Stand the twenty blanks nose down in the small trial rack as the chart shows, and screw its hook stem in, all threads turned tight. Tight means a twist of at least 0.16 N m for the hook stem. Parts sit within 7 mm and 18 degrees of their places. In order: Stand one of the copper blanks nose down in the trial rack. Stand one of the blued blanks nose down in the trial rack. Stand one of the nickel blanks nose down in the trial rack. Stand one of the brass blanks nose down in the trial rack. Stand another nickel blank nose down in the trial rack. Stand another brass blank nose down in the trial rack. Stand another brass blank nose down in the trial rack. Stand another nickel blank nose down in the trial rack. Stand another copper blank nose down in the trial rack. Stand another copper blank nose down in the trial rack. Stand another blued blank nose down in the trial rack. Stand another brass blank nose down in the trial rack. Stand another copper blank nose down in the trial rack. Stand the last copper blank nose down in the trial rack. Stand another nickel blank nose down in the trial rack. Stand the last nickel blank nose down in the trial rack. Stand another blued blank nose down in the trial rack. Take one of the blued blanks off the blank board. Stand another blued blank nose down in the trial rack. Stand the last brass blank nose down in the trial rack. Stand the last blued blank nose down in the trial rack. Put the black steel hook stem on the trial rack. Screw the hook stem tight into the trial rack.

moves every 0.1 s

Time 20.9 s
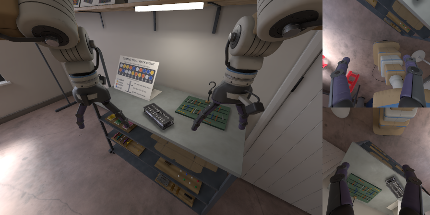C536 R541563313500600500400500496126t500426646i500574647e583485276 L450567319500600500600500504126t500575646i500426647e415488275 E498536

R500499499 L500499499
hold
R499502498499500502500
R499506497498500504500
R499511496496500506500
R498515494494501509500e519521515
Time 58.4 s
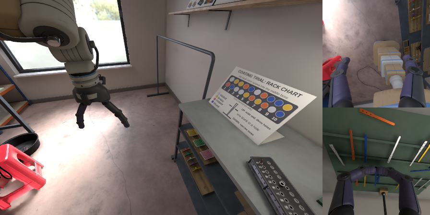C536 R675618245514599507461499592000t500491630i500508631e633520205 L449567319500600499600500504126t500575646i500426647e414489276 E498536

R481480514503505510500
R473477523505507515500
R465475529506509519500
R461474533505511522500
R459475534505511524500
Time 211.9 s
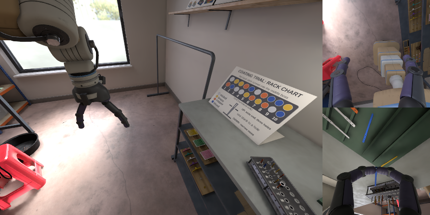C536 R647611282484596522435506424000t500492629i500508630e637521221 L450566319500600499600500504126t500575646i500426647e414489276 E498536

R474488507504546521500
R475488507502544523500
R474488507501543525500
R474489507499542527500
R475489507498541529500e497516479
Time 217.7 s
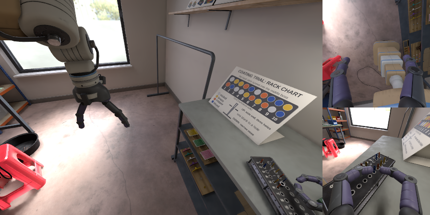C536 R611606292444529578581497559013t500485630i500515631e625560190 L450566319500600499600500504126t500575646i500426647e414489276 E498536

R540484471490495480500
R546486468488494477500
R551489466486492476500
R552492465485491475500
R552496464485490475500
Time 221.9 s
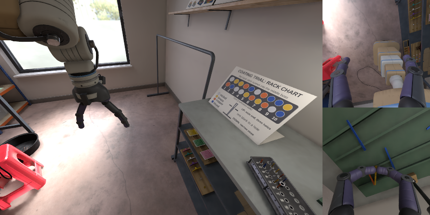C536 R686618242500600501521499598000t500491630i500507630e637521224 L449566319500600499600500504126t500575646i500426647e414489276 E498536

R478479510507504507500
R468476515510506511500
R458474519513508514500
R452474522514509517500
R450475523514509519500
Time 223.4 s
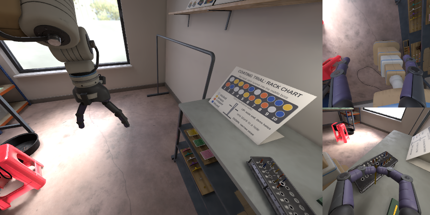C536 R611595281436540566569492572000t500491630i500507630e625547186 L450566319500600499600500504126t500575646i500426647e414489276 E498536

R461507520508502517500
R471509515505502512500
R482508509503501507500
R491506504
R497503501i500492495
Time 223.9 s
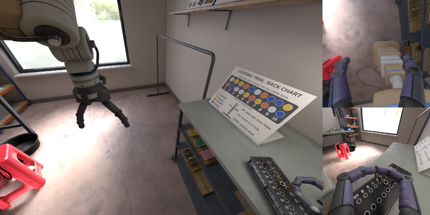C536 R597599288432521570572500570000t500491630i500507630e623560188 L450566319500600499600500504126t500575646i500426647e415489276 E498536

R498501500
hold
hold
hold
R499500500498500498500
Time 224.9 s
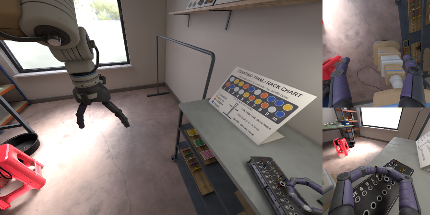C536 R597603289434528569572500569000t500491630i500507630e624560189 L450566319500600499600500504126t500575646i500426647e415489276 E498536

R501505497
R502504496
R503505495
R504506494
R503508495
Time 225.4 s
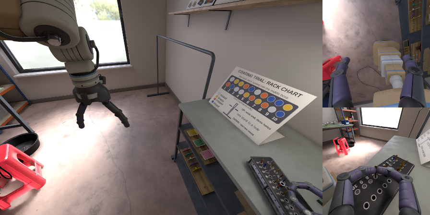C536 R599607287434528569572500569000t500491630i500507630e624560189 L450566319500600499600500504126t500575646i500426647e415489276 E498536

R501509498
R499508499
R499505500
R499502499
R499500499
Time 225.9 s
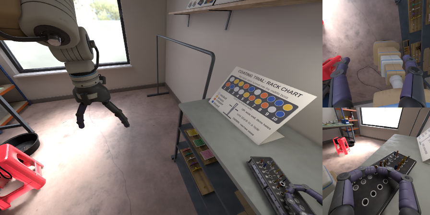C536 R599611287434528569572500569000t500491630i500507630e625561191 L450566319500600499600500504126t500575646i500426647e414489276 E498536

hold
hold
hold
Rt500503499i500496498
Rt500500501i500499500
Rt500498500i500502500
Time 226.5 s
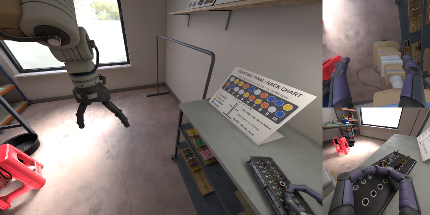C536 R599611287434528569572500569000t500491631i500507631e625561191 L450566319500600499600500504126t500575646i500426647e415489276 E498536

Rt500495500i500505500
Rt500494499i500507500
Rt500496500
hold
hold
R500497499
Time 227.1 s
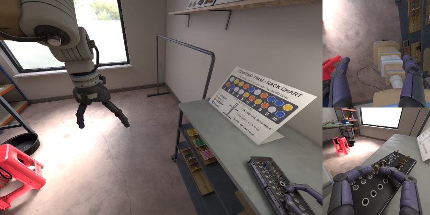C536 R599611287434528569572500569013t500485630i500514631e625561191 L450566319500600499600500504126t500575646i500426647e415489276 E498536

R500493498501500499500
R502487497503498494500
R506481495507494486500
R511476493512490476500
R515474491516485466500
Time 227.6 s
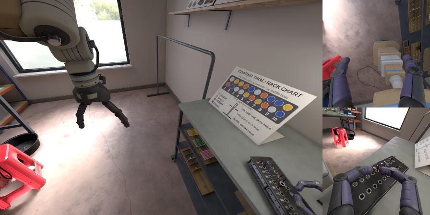C536 R602604285435535567564479574013t500485630i500514631e626553189 L450566319500600499600500504126t500575646i500426647e414489276 E498536

R519476490519481460500e505464499
R522481489519478459500e504466501
R526485486519475460500
R530488484518472460500
R534491484517469461500
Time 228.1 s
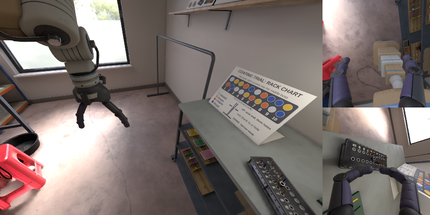C536 R616595278444560558493428569013t500485630i500514631e627533189 L450566319500600499600500504126t500575646i500426647e415489276 E498536

R535495483515468463500
R538499481514466464500
R541502479513464464500
R542504479512462467500
R545507478510459467500
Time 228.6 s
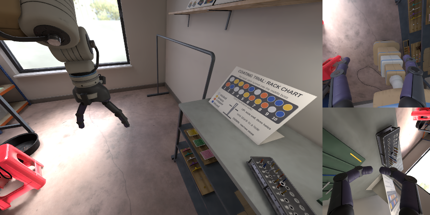C536 R638596268457579543418445518013t500485630i500514631e628515200 L450566319500600500600500504126t500575646i500426647e414489276 E498536

R546509477508459469500
R548510476507458471500
R550512475505455472500
R551514474503454474500
R550514474501454476500
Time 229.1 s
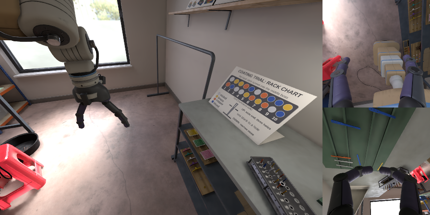C536 R664603256473593525419492443013t500485630i500514631e632508218 L450566319500600500600500504126t500575646i500426647e414489276 E498536

R551514474500452477500
R551514474498452479500
R549514475496453482500
R545514477495456485500
R539513479494462487500
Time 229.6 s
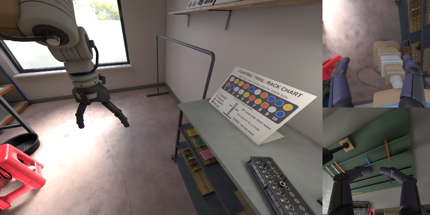C536 R690611244491599506492506400013t500485630i500514631e637518232 L449566319500600500600500504126t500575646i500426647e414489276 E498536

R529510483495471490500
R517507489497482494500
R508504494499492497500
R503501497500497498500
R501499499
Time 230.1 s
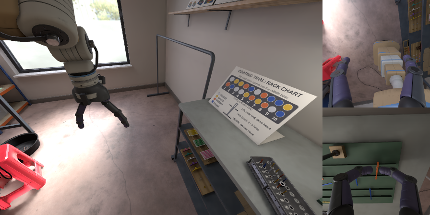C536 R700616239500600500524500403013t500485630i500514631e639526235 L449566319500600500600500504126t500575646i500426647e414489276 E498536

hold
hold
hold
R499500497500501500500
R499503496500503500500
R498506496500504500500
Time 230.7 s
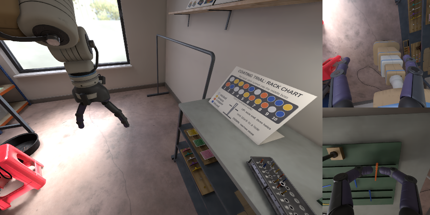C536 R700617238500600500521500402013t500485630i500514631e639527234 L449566319500600499600500504126t500575646i500426647e414489276 E498536

R498508496500504500500
R499508497500503500500
R500507497
R499505498500501500500
R499503499
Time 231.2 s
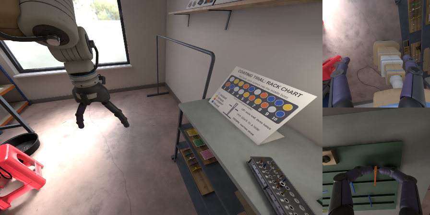C536 R700621238500600500517500401013t500485630i500514631e640531234 L449566319500600499600500504126t500575646i500426647e414489276 E498536

R498501499
hold
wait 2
Rt500505500i500495500
hold
Rt500505500
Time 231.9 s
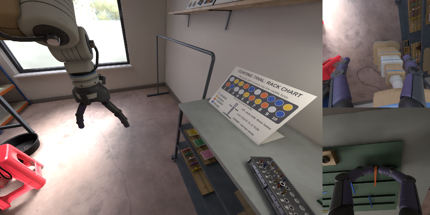C536 R700622238500600500517500401005t500489630i500511630e640531234 L449566319500600499600500504126t500575646i500426647e414489276 E498536

Rt500503501i500496501
Rt500503501i500496501
Rt500503501i500496501
Rt500499499i500499499
Rt500501498i500496497
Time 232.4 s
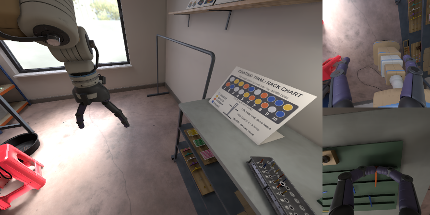C536 R700621238500600500517500401000t500492631i500508631e640531234 L450566319500600499600500504126t500575646i500426647e414489276 E498536

Rt500503497i500493495
Rt500504497i500493496
R499498499
R499495499
R497491499500501500500
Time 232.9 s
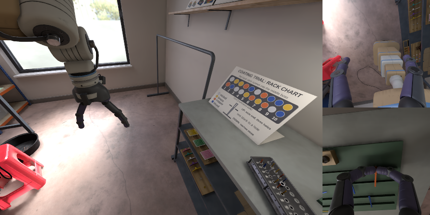C536 R700621238500600500517500401000t500491629i500508630e640531234 L449566319500600499600500504126t500575646i500426647e414489276 E498536

R495487500501504500500
R488485504502511502500
R477485509504521506500
R465486514506531510500
R457487517506539513500
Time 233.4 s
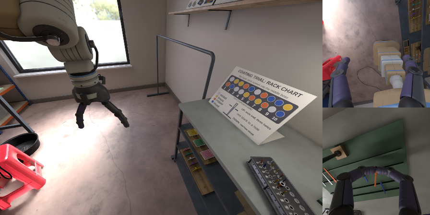C536 R691615242493600506487505401000t500491629i500508630e637520231 L449566319500600499600500504126t500575646i500426647e414489276 E498536

R451487519505545516500
R448487521504548519500
R446486522502548522500
R447487522501547524500
R447487522499546526500
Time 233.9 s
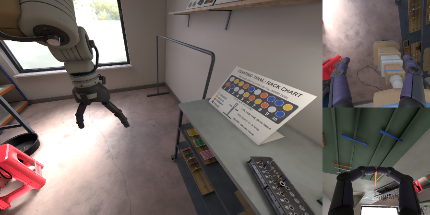C536 R664609254474593526417492445000t500491629i500508630e633511216 L449566319500600499600500504126t500575646i500426647e414489276 E498536

R447487522497545528500
R448488521494543530500
R451489520493541532500
R452489520492540534500e496529470
R452489520490538536500e496533472
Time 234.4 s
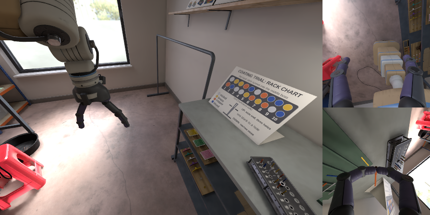C536 R637603266456577545421443521000t500491629i500508630e629519197 L450566319500600499600500504126t500575646i500426647e414489276 E498536

R456489518488535537500
R457490518486534539500
R459491517485531539500
R462491516484529541500
R466492514483527542500
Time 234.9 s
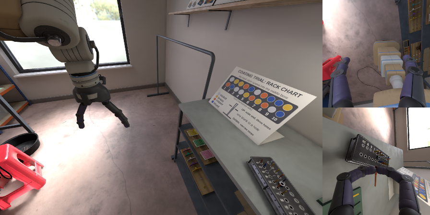C536 R614598275441555559499426567000t500491629i500508630e626537187 L450567319500600499600500504126t500575646i500426647e414489276 E498536

R469493512482524542500
R472494511482521543500
R475495510481519544500e491539496
R480498509482515540500e489536498
R484502507486510531500e492529501
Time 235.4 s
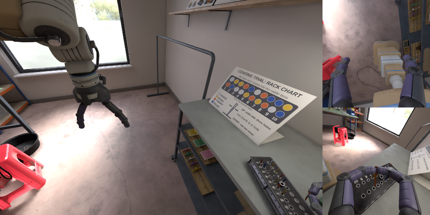C536 R600596282433528569566480572000t500491629i500508630e621556184 L450567319500600499600500504126t500575646i500426647e415489276 E498536

R488504505491506520500
R493505503496503510500
R497504501
R499501500
R499499500
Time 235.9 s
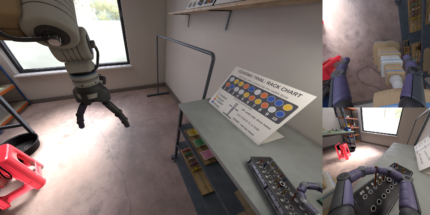C536 R597598284432521571572500569000t500491629i500508630e619562184 L450566319500600499600500504126t500575646i500426647e415489276 E498536

hold
R499499499499500500500
hold
R499499499500500500500
R498500499
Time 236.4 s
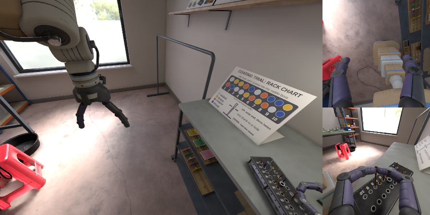C536 R597598284432521570572500569000t500491629i500508630e619562185 L450566319500600499600500504126t500575646i500426647e415489276 E498536

R497502501501500500500
R497505501
R498508500501500500500
R499509499
R499507499
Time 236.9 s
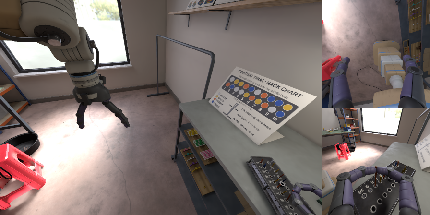C536 R596602285432520571572500569000t500491629i500508630e620564186 L450566319500600499600500504126t500575646i500426647e415489276 E498536

R500506498
R501505497
R503505495
R505505493
R504506493
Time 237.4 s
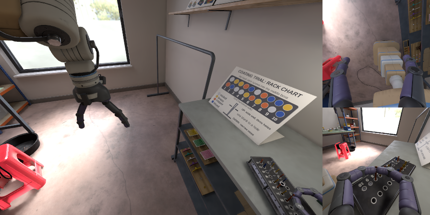C536 R598606283432520571572500569000t500491629i500508630e620564186 L450566319500600499600500504126t500575646i500426647e415489276 E498536

R502509496
R500509499
R499507500
R499504499
R499501499500500500500
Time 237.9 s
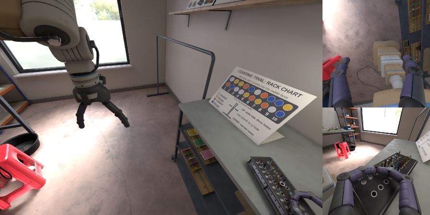C536 R599610282432520571572500569000t500491629i500508630e621565187 L450566319500600499600500504126t500575646i500426647e415489276 E498536

hold
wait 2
Rt500502499i500496498
Rt500501500i500499500
Rt500498500i500502500
Rt500495500i500505500
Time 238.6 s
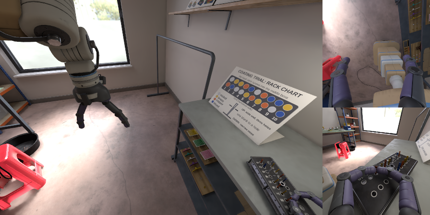C536 R599610282432520571572500569000t500491630i500508630e621565188 L450566319500600499600500504126t500575646i500426647e415489276 E498536

Rt500495500i500506500
Rt500496500
Ri500503500
hold
R500497499
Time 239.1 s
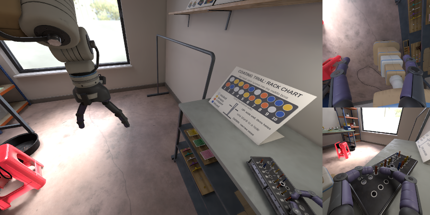C536 R599610282432520571572500569012t500485629i500514630e621565188 L450566319500600499600500504126t500575646i500426647e415489276 E498536

R500494498
R506490497500499496500
R514485496500498490500
R525482496500496481500
R536483496500493473500
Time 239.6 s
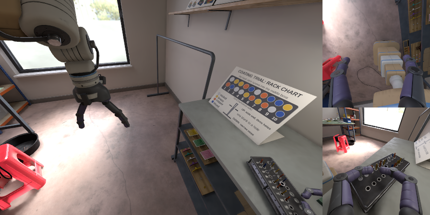C536 R605605281434530569569489572012t500485629i500514630e624557187 L450566319500600499600500504126t500575646i500426647e415489276 E498536

R543485497500489468500
R547487497499486466500
R549490497498484465500
R547494497497483467500
R548498497496480467500e514469536
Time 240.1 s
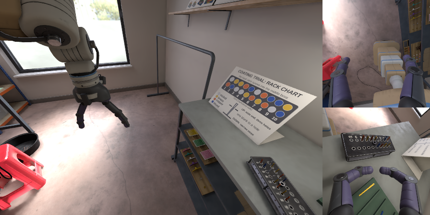C536 R631601279449568552531459586013t500485629i500515630e633532199 L450567319500600499600500504126t500575646i500426647e414489276 E498536

R548501498494478469500e513475540
R548505498493477470500e510477545
R548509497491476471500e509485548
R548512497489474473500e508494549
R547515497488474475500e506501550
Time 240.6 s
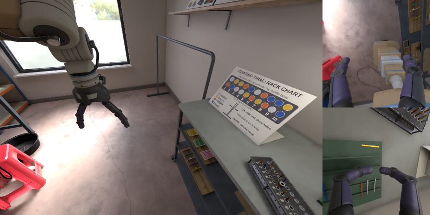C536 R657606278475594524471469590013t500485629i500515630e638523222 L450567319500600500600500504126t500575646i500426647e414489276 E498536

R544518497487475478500
R537518497488479482500
R528517496490484486500
R516512496494490491500
R508506497497495495500
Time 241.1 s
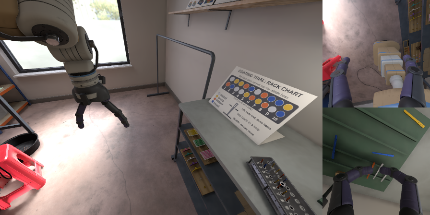C536 R675615276498600501436498577013t500485629i500515630e639528240 L449566319500600500600500504126t500575646i500426647e414489276 E498536

R503502498
R500500498499499499500
hold
R499498498500500499500
hold
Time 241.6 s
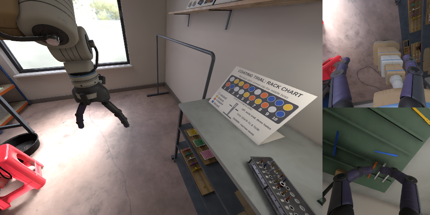C536 R677616277500600500434500576013t500485629i500515630e638528241 L449566319500600499600500504126t500575646i500426647e414489276 E498536

hold
R498501497
R498505496
R498508495
R498509496
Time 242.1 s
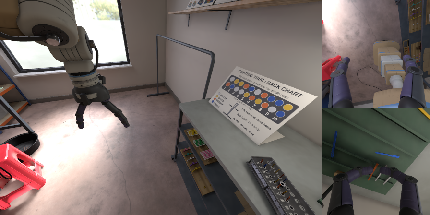C536 R677619276500600500435500576013t500485629i500515630e639529241 L449566319500600499600500504126t500575646i500426647e414489276 E498536

R498508497
R498505497
R498501498
hold
Rt500499501i500500501
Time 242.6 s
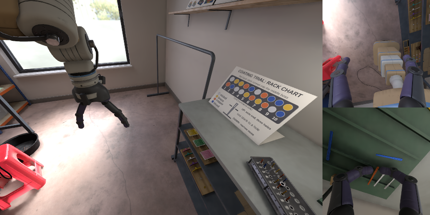C536 R677622276500600500435500576012t500485629i500514630e639531241 L449566319500600499600500504126t500575646i500426647e414489276 E498536

hold
hold
Ri500501501
hold
Rt500505500i500495500
hold
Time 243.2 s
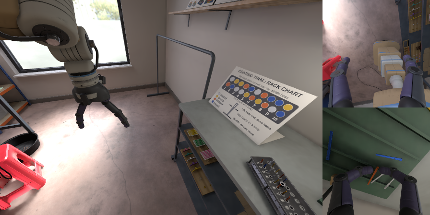C536 R677622276500600500435500576011t500486630i500513630e639531241 L450566319500600499600500504126t500575646i500426647e414489276 E498536

hold
Rt500503500i500495500
Rt500503500
Rt500503500i500496500
Rt500499500i500499500
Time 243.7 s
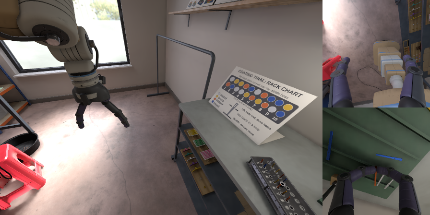C536 R677622276500600500435500576000t500491630i500508630e639531241 L450566319500600499600500504126t500575646i500426647e414489276 E498536

Rt500501499i500497498
Rt500503497i500494496
Rt500504497i500493496
R499498498
R498495498i500492496
R498491497501501500500
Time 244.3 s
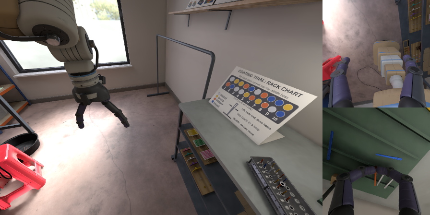C536 R677621276500600500435500576000t500491629i500507630e639531241 L450566319500600499600500504126t500575646i500426647e414489276 E498536

R497486498502502501500
R494482498503505504500
R489478498506512508500e499488491
R482476500510519513500e499485483
R474473500512524518500e499488474
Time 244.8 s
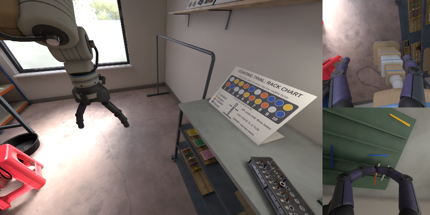C536 R671611277487598513454483587000t500490630i500507630e639526235 L449566319500600499600500504126t500575646i500426647e414489276 E498536

R467474501512527522500e499495468
R462476502511527524500
R456478504510527526500
R452480506508525528500
R448483506506524530500
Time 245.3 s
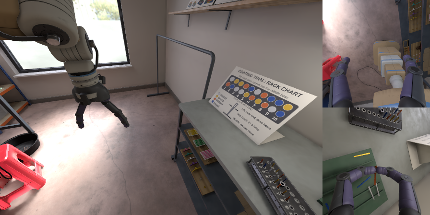C536 R649599280459581542513460590000t500490630i500507630e637527214 L449566319500600499600500504126t500575646i500426647e414489276 E498536

R446486507505522531500
R442488508504521533500
R441491508503518535500
R442495508502516535500
R444499508501514534500
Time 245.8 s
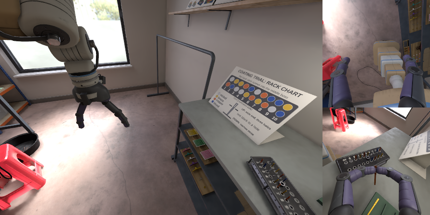C536 R619595285439548563563480575000t500490630i500507630e631546195 L450566319500600499600500504126t500575646i500426647e414489276 E498536

R452502508501510529500
R463506507501507522500
R476507505500504513500
R488506503500502506500
R495504501
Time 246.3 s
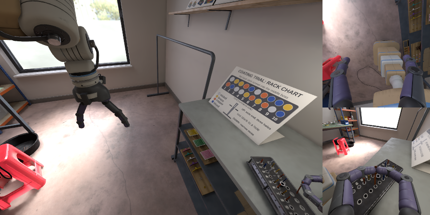C536 R604598289434529569572500569000t500490630i500507630e624562190 L450566319500600499600500504126t500575646i500426647e415489276 E498536

R498501500
hold
R499499499
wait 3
R499501501498499499500
R498504502497499497500
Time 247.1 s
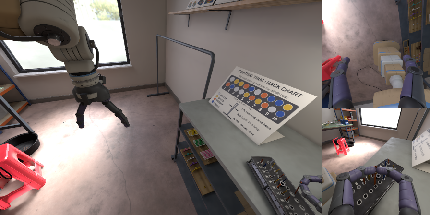C536 R604599289434530569572500569000t500490630i500507630e624562191 L450566319500600499600500504126t500575646i500426647e415489276 E498536

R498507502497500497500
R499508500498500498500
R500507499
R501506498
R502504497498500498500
